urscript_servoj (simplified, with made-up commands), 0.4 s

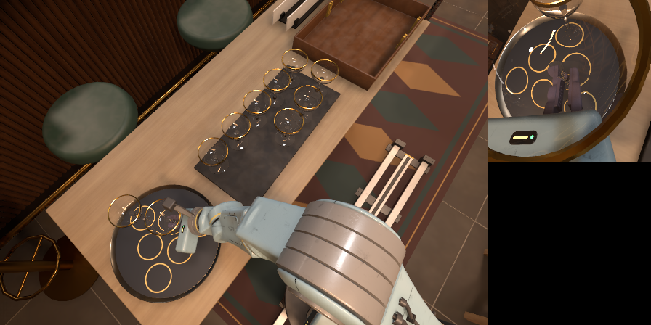R joints -4 37 4 120 134 42 2, 628 144 82, 71 46 -53, 54 -84 0, 9. Torso joints 493. Base. Camera 393 73 731, 28 -25 -93, -76 -65 -5
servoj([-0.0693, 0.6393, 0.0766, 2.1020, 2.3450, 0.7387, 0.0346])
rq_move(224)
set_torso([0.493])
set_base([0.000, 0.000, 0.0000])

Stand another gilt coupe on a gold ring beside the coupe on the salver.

servoj([-0.1911, 0.7324, 0.1031, 1.9565, 2.4298, 0.6639, 0.0362])
rq_move(255)
